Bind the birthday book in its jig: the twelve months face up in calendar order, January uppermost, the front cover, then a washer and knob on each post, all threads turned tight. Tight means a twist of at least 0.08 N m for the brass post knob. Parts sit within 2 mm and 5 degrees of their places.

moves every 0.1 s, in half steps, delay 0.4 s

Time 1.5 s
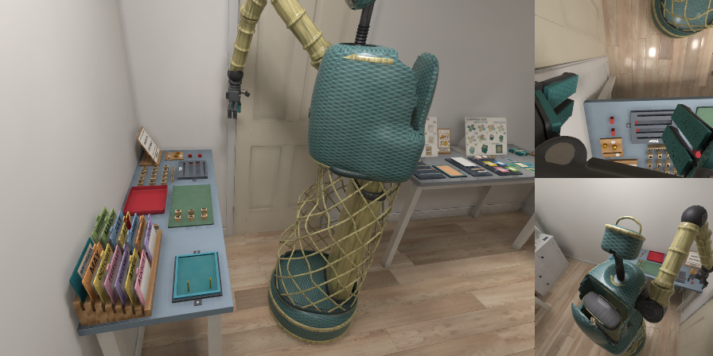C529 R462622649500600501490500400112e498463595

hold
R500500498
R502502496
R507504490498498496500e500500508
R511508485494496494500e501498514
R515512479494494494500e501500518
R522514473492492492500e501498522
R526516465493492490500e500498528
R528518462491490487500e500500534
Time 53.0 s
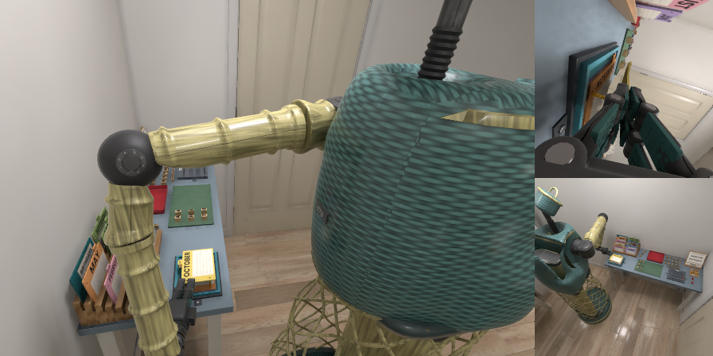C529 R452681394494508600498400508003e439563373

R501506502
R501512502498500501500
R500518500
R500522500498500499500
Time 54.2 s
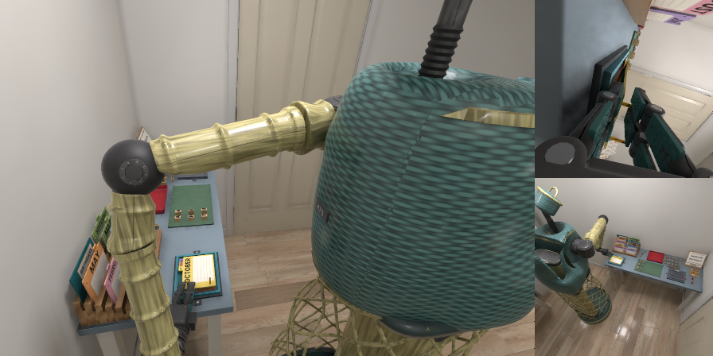C529 R452687394495509599498400509010e440567372

hold
hold
R500500494
R501498483
R503492472498502501500
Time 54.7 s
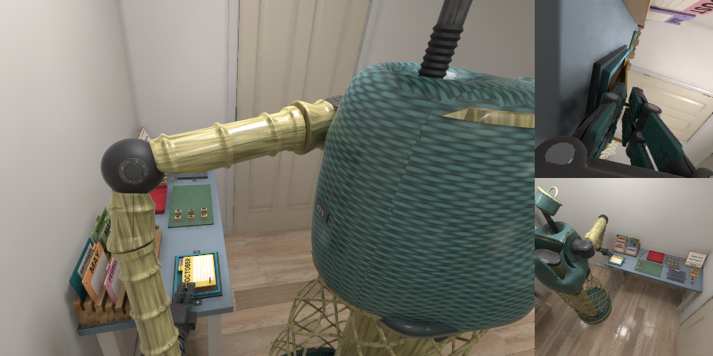C529 R452687394494509599498400509008e440567373

R503480466494504500500
R501454475481516499500e477434538
R502432493470528498500
R499430519465538501500
R501442539464544506500
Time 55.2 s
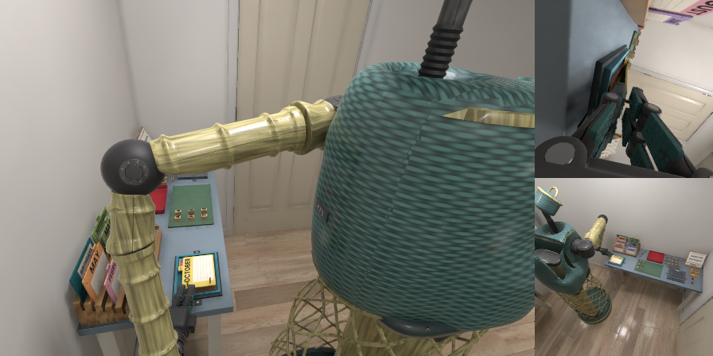C529 R452686391495510599498401510008e440566371

R497456555466548512500e465414655
R494468566469552515500
R493476571469554515500
R495478570471552514500
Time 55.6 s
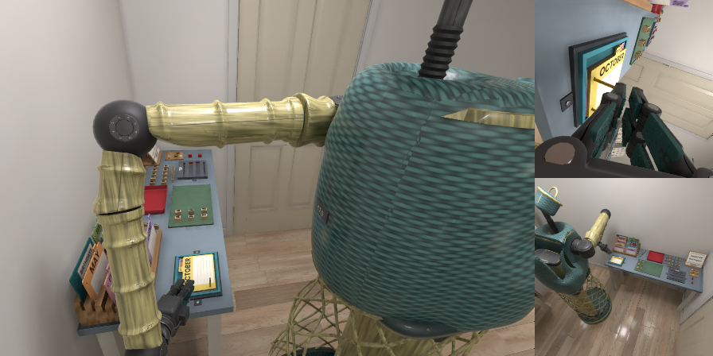C529 R453674389512529595502404529008e434548384

R495476572471552514500e516424645
R495476570471552514500e530406614
R490476569469550515500e538404599
R486480570469548515500e543410596
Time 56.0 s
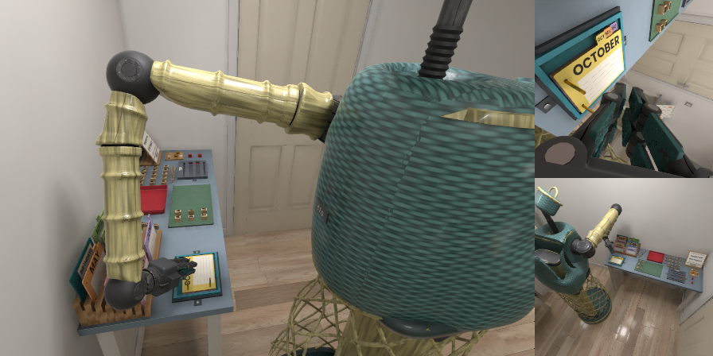C529 R452666402540553575525415547008e429531418

R481482572466544514500e547432607
R476484571466542512500e551454623
R470488571465538510500e554472632
R467490569463534510500e558488631
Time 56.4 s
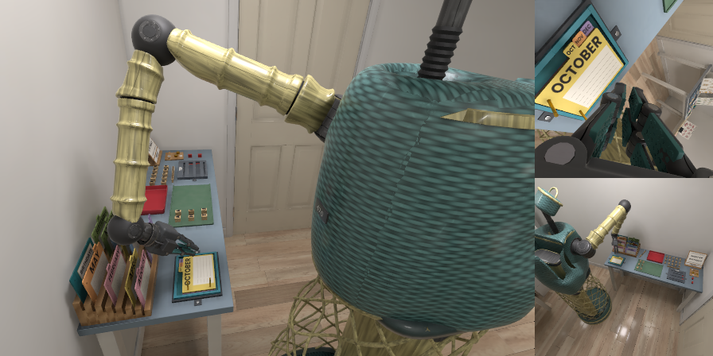C529 R450661418555572542552431549008e434512445

R463492568463532508500e558500625
R459496570462530506500e558512619
R457498570460526507500e555524607
R455498571461526509500e552530596
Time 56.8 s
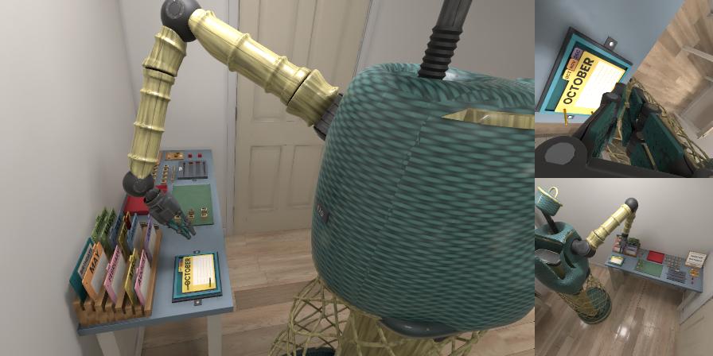C529 R445658434556583504573449545008e445501471

R457498570463526508500e549536586
R457498568462526506500e549548586
R455498562462524506500e555566593
R452498559463524508500e562578595
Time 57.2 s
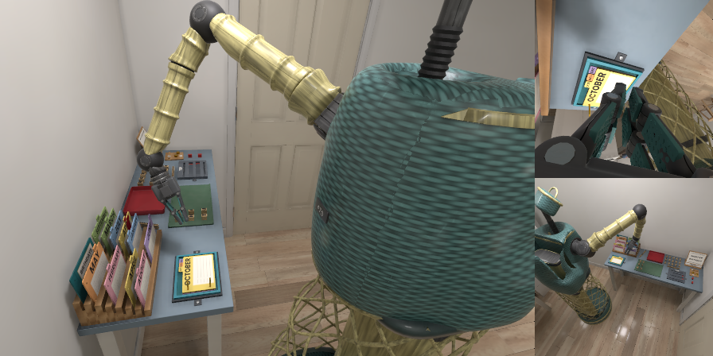C529 R436657449548582467585466539008e457504497

R450498551467522507500e555578578
R449498541472520504500
R444498524478518502500
R440498508482518503500
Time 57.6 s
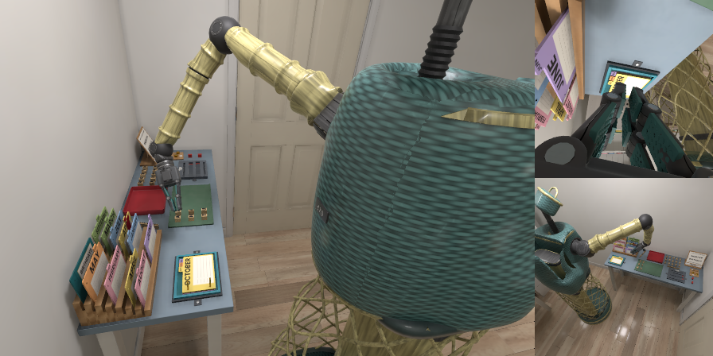C529 R426657464534570437594481529008e469514517

R438498492486514502500
R436498480490512501500
R434498471494510500500
R433498467495510497500
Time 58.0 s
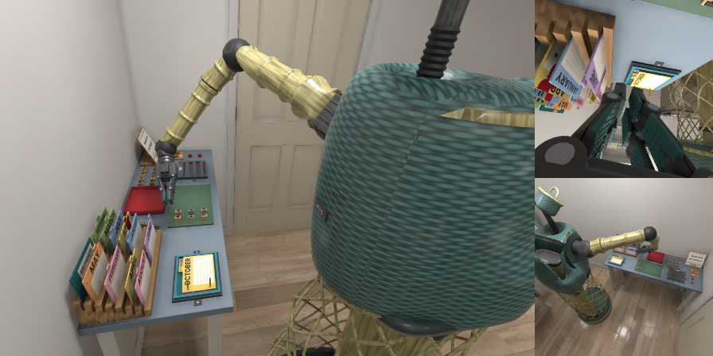C529 R415657474521555419598490518008e476529529

R432498463495510497500
R432500463496510499500e454534461
R433502467496510499500
R431502467496508499500
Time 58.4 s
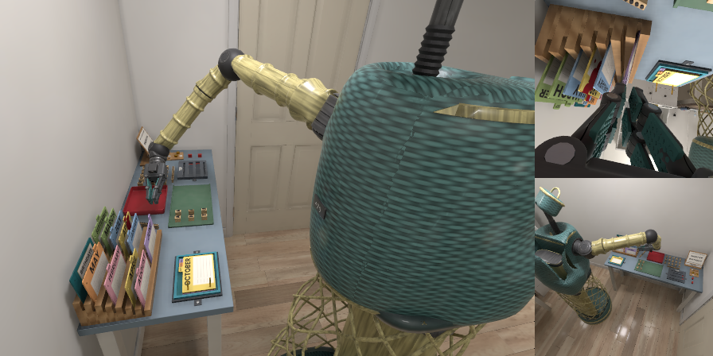C529 R400657473513548413599491510008e472536526

R434504471495508497500
R439504474495510497500
R453504482
R470504490498504501500
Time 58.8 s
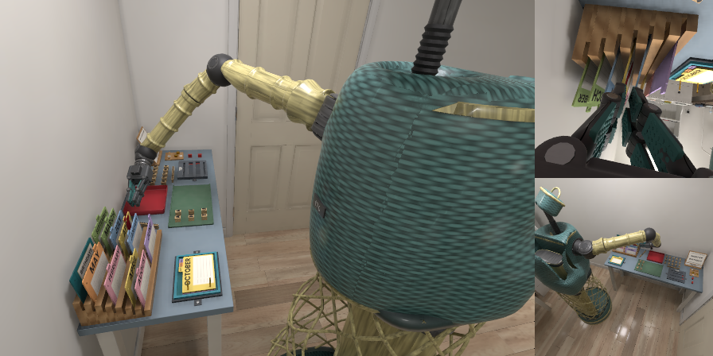C529 R384657467507544410599490503008e462541518

R485504498498504501500
hold
hold
hold
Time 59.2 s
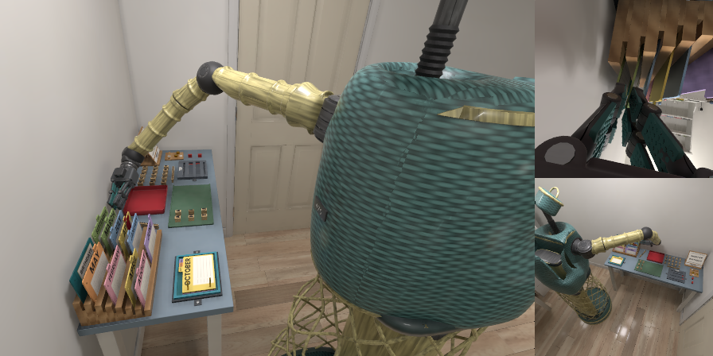C529 R371657461503541409599489499008e455548511

hold
hold
hold
R504496493
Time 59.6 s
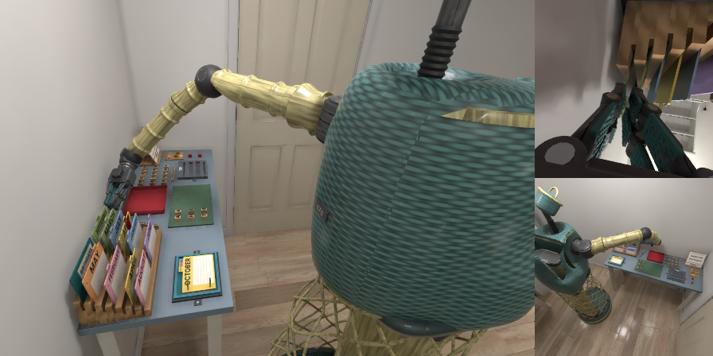C529 R369658461502540408599489497008e455550510

R504496493
hold
hold
hold
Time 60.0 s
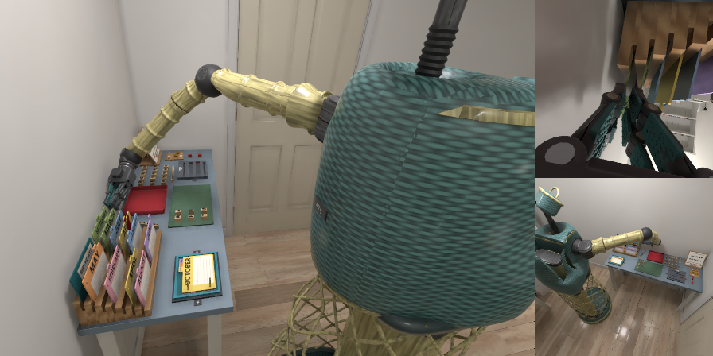C529 R369657461502540408599489497008e455549510

R501508496
R500512485
R499510475
R501508473
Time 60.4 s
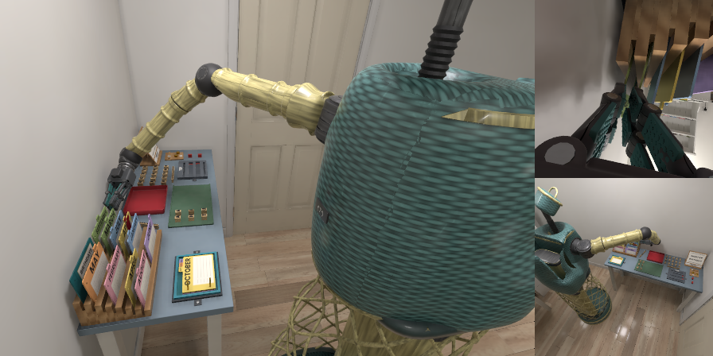C529 R370657460502541409599489497008e455549510

R503508472
R501506475
R501504483
R502504493
